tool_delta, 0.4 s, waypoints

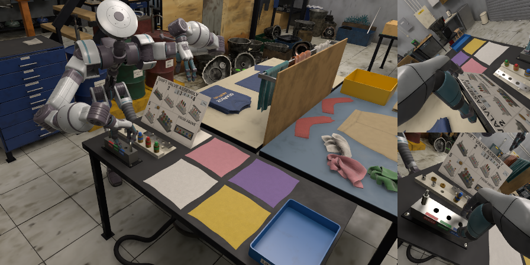R -327 843 1210, 6 100 2, 65 -5 76, 35, tips 21 30 153, 30 85 155, 6 86 155. L -50 598 1546, 0 100 0, -54 0 84, 119, tips 22 14 152, 30 -130 154, 6 -130 154. Base. Camera 941, 3 53 85, 100 -5 0

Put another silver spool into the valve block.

R502507454501500500499t500500500i500500500m500500500 L500500500
